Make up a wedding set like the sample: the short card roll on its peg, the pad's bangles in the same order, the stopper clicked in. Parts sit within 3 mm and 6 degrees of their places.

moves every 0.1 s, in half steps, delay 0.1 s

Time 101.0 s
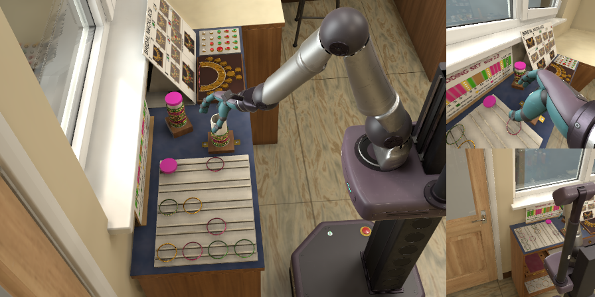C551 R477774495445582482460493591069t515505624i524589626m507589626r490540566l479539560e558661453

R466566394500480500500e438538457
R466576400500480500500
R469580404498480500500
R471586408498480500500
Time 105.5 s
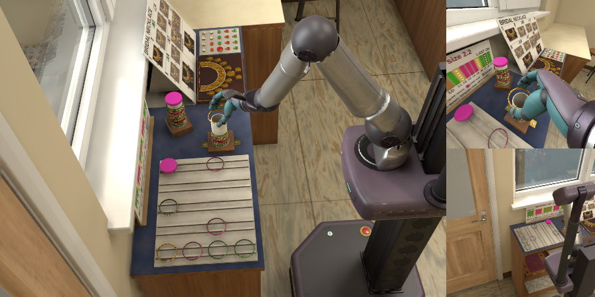C551 R482787514443582492476493597057t515511625i523582626m507583626r490541562l478540556e543670459

hold
R502498500
R502500500
R502514498
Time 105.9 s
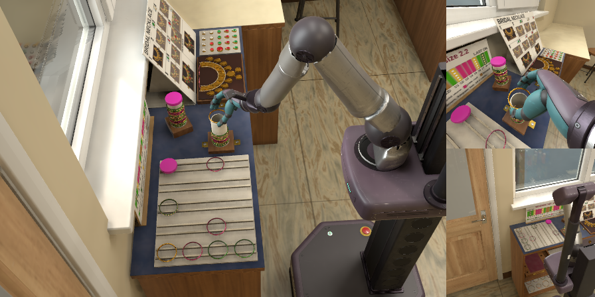C551 R482787515443582493477493597057t515511625i523582626m507583626r490541562l478540556e543670460

R502530498
R502546498
R502554498
R502560500e451548511
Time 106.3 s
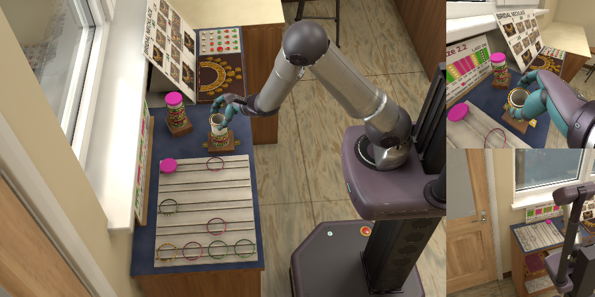C551 R482793515443582493477493597057t515511625i523582626m507583626r490541562l478540556e539673460

R502560500t500502500e453550511
R502544500t500501500m500499500e464538508
R504524500t500499500i500501500m500501500e480522505
Rt500497500i500503500m500503500e492508500
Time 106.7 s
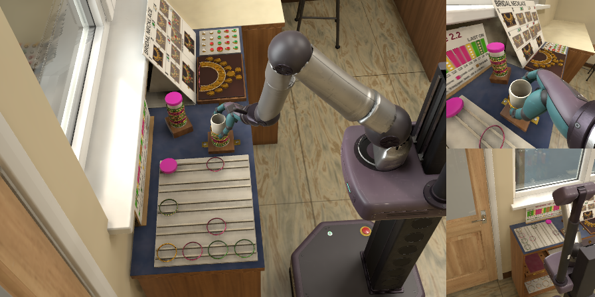C551 R482802514443582493477493597057t515510625i523582626m507583626r490541562l478540556e532681462

Rm500503500
hold
Ri500502500r500500502l500500501
Rr500499503l500499503
R502494500t500497500i500504500m500503500
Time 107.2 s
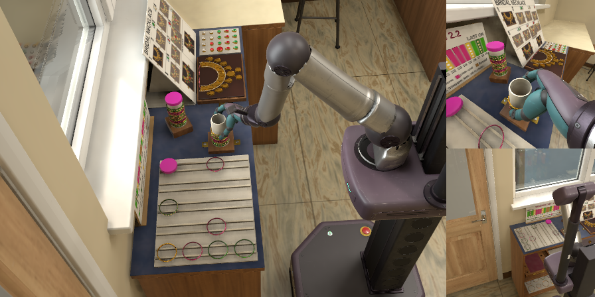C551 R483802514443582493477493597063t515508625i523585626m507586626r490541562l478540556e531682462

R502464500r500500502l501499502
R502428498500498500500r500500502l501500501
R502394494500494500500
R503380484500488500500
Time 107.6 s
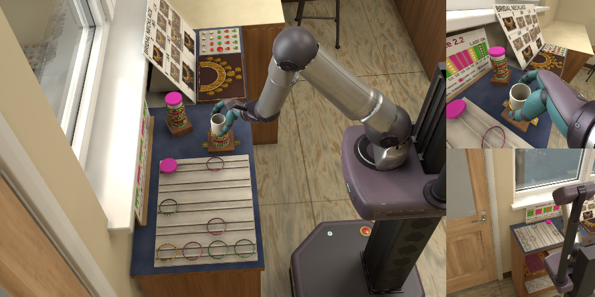C551 R482795514443582492477493597069t515505625i523589626m507589626r490540565l479539559e534678462

R500380464500484500500
R501392440500482500500
R499422410500480500500
R498456388500480500500
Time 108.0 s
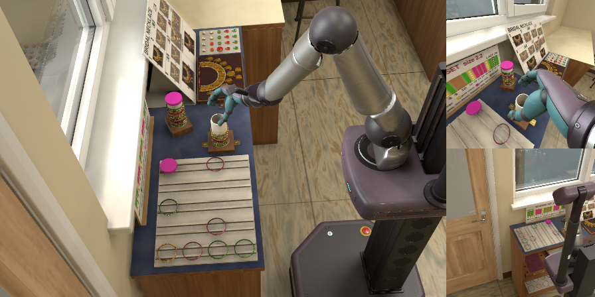C551 R482776507444582487468493594069t515505625i523589626m507589626r490540566l479539559e553663457

R497492376498480500500
R497516374498482500500
R499536378498482500500e483512447
R499550380500482500500e467522446
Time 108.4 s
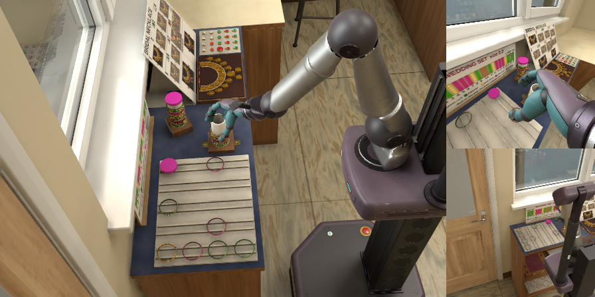C551 R482774486446582481457493590069t515505625i523589626m507589626r490540566l479539559e561659449

R499560384500480500500e455530448
R500564386500480502500
R500570390500480500500
R498574392500482500500
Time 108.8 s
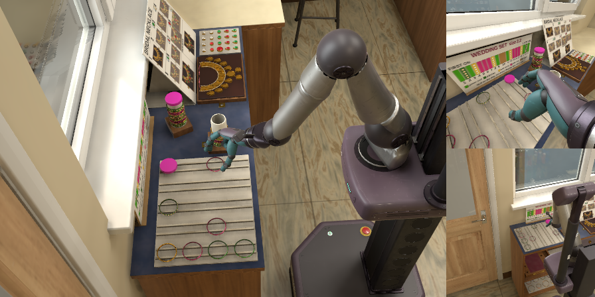C551 R482784465449582475447493585069t515505625i523589626m507589626r490540566l479539559e554664440

R498578396498482500500
R498580398498482502500
R500582402498480500500
R501582408500482500500
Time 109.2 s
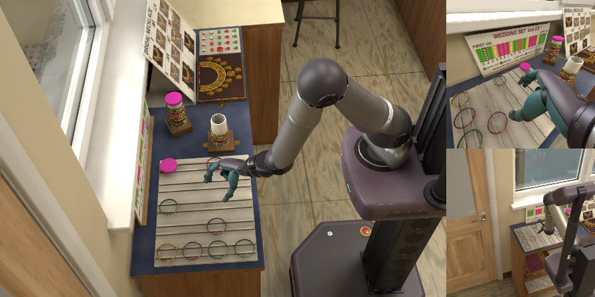C551 R481798447452582469439493579069t515505625i523589626m507589626r490540566l479539559e544673430

R500576424500486500500
R501564442
R502542466e482542465
hold
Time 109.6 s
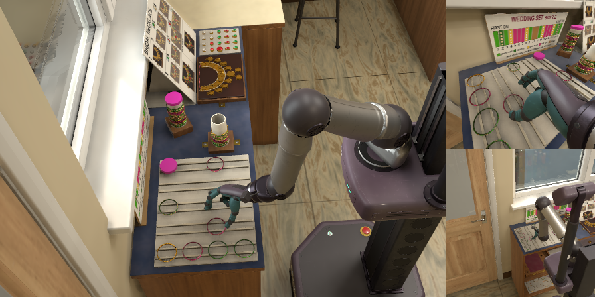C551 R481811434454582466433493574069t515505625i523589626m507589626r490540566l479539559e536685421

hold
hold
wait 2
R492510496
R483522491
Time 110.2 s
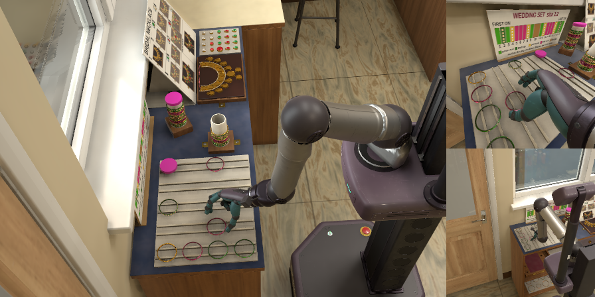C551 R481812432454582466433493574069t515505625i523589626m507589626r490540566l479539559e535688418

R485532491
R492534494t500504500i500496500m500495500
R500526500
Rt500504500i500496500m500495500
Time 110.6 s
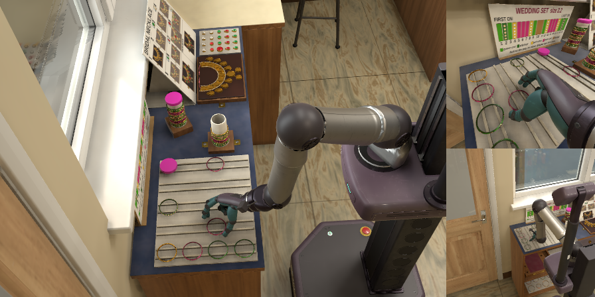C551 R479817431454582466433493574068t515505625i523588626m507588626r490540566l479539559e533693417

R502504502t500504500i500496500m500495500
Ri500496500
Rt500504500
Rt500502500i500499500r500500499
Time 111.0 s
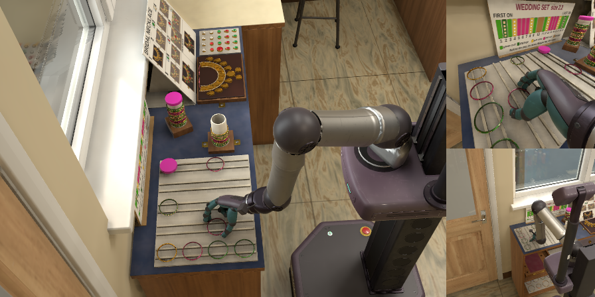C551 R479819431454582466433493574057t515510625i523582626m507582626r490540566l479539559e531694416

Rm500498499r500500498l500500498
R502496504t500503500i500499500m500497499r500500497
R503478516l500500498
R504456536500502500500t500504500r500501498l500500498
R506440568500508500500
R507434594500516500500
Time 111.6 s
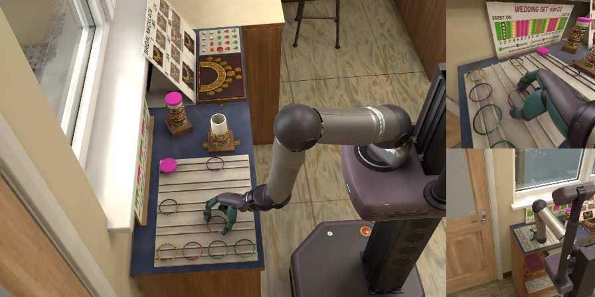C551 R479816433454582466433493574056t515510625i523580626m507582625r490540563l479539557e532692418

R508436614500522500500
R509438620500524500500e521448557
R509442622500524500500e523452557
R509442622500522500500e525454559
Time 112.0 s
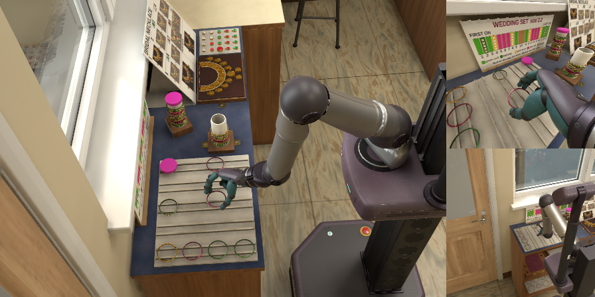C551 R480805450451582471441493581056t515510625i523580626m507582625r490541562l479539556e536682428

R509444624500522500500e527458561
R509444626500524500500
R509448626500524500500
R509450624500524500500
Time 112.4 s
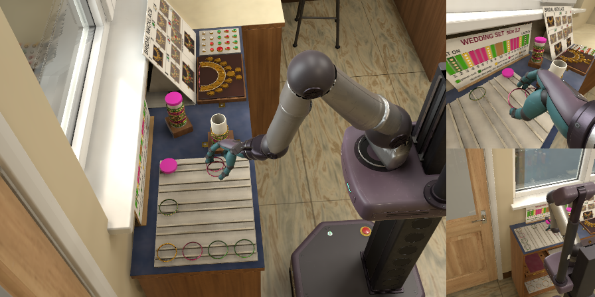C551 R480796472447582478453493588056t515510625i523580626m507582625r490541562l479539556e540674439

R509454626500524502500
R509456628500524502500
R509464628500524500500
R509474624500522500500
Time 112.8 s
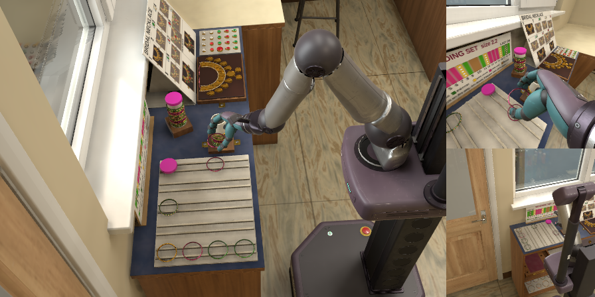C551 R481788493444582486466493594056t515510625i523580626m507582625r490541562l479539556e545669448

R508494604500518500500
R508514580
R507520546
R503512522502502500500
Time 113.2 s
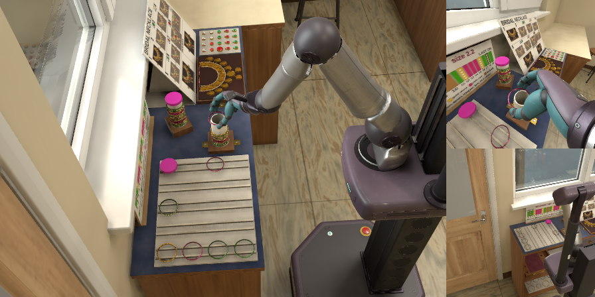C551 R482786512443582491476494597056t515510625i523580626m507582625r490541562l479539556e544669457

hold
hold
hold
hold
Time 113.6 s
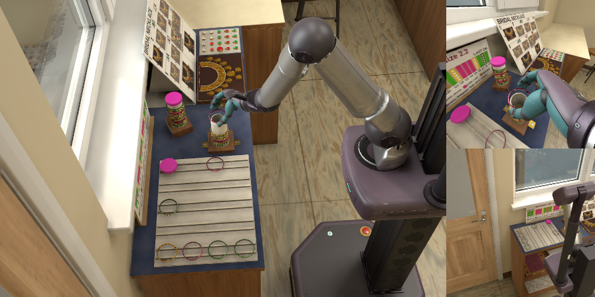C551 R483787515443582493477493597056t515510625i523580626m507582625r490541562l479539556e542671459

Rt499503500m500497500r500500499
R502506500
R502520498
R502534498e468526504
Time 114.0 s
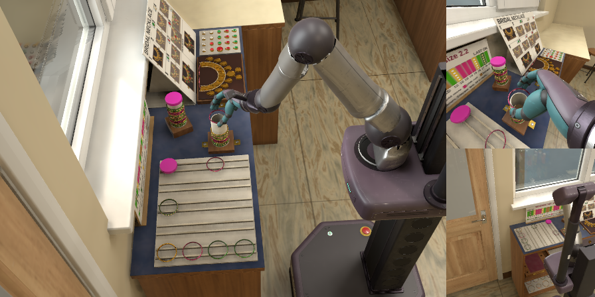C551 R483788515443582493477493597056t515510625i523580626m507582625r490541562l479539556e542671459

R502546498e460536506
R502552500e456540508
R502556500e455546513
R504548500t500502500m500498500e463540510
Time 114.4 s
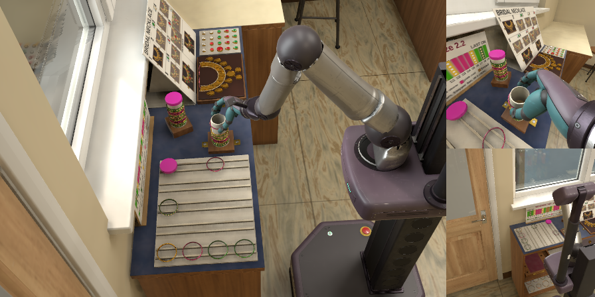C551 R482796515443582493477493597056t515510625i523580626m507582626r490541561l479539556e536676460

R504532500t501500500m500499500e476526505
Rt500498500i500502500m500502500e490512503
Rt500496500i500504500m500504500
hold
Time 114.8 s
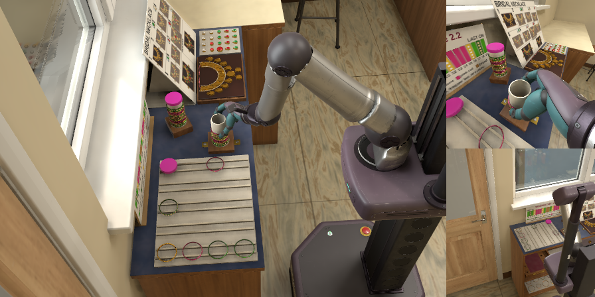C551 R483801515443582493477493597058t515509625i523581626m507583626r490541561l479539556e531681461

Rt500499500i500504500m500503500r500500501l500500501
Rr500500502l500500502
Rr500499503
R502480500t500498500i500503500m500502500r500499503l500500502
R502444500r500500502
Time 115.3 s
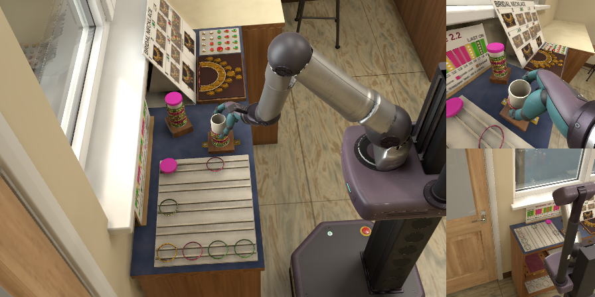C551 R483801515443582493477493597064t515507625i523586626m507587626r490540564l478539558e531681461

R500406496500496500500l501500502
R500380492498490500500r500500501
R497370480500484500500
R496370466500482500500
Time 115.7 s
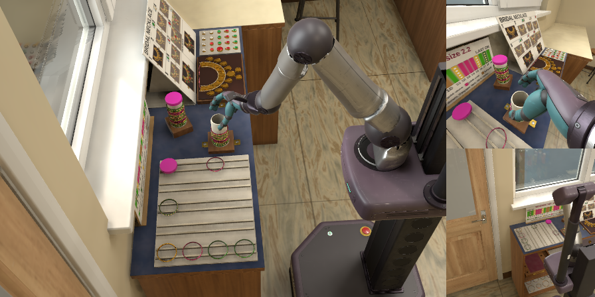C551 R482786514443582491474493596068t515505625i523588626m507588626r490540566l479539560e542671460

R491382442500480500500
R485400417500482500500
R480430395500482500500
R477462377500482500500
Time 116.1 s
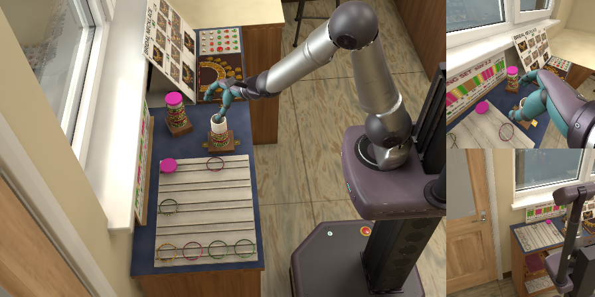C551 R480766503445582485464493593068t515505625i523588626m507588626r490540566l479539560e562659455

R475494371498480500500
R473516369498480500500e493508438
R475534373500482500500e477516439
R475546373500482500500e464522438
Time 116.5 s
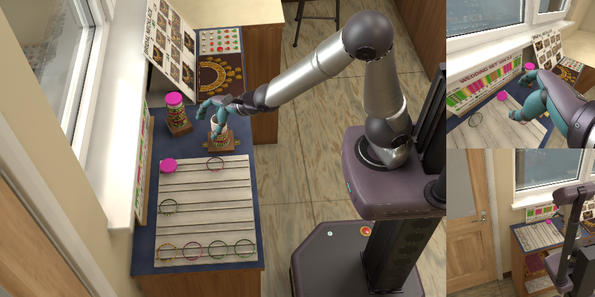C551 R476765481447582478453493588068t515505625i523588626m507588626r490540566l479539560e568657445

R477556377500482502500e459528442
R477562381498480502500e453534445
R479566385498480500500e449540443
R480570387500482500500e447544443
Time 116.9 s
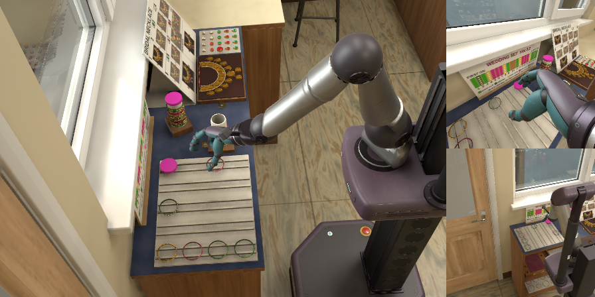C551 R472775459449582473444493583068t515505625i523588626m507588626r490540566l479539560e561662434

R480574391500482500500e447550443
R480578393500482500500e447558443
R480580395498480500500e449562441
R480582395498482500500e449568441
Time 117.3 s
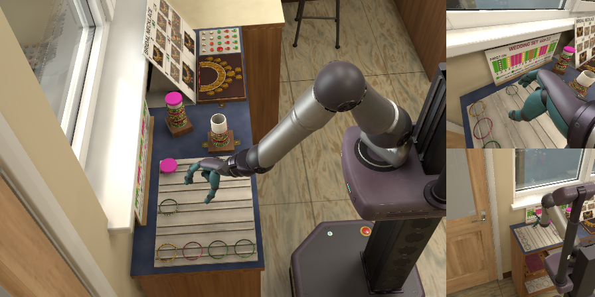C551 R468788440453582467435493576068t515505625i523588626m507588626r490540566l479539560e552670423

R480586397500482500500
R481588403500482502500
R485584413500484502500
R488574431
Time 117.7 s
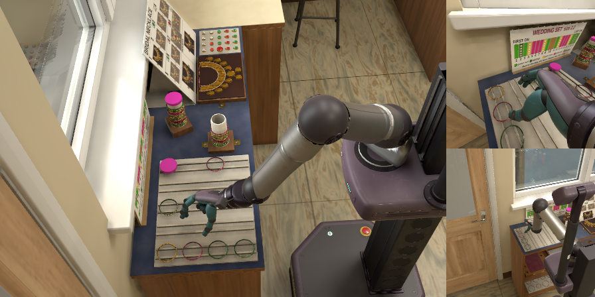C551 R465803421457582463427493568068t515505625i523588626m507588626r490540566l479539560e544683413

R493554452
R499530474
hold
hold
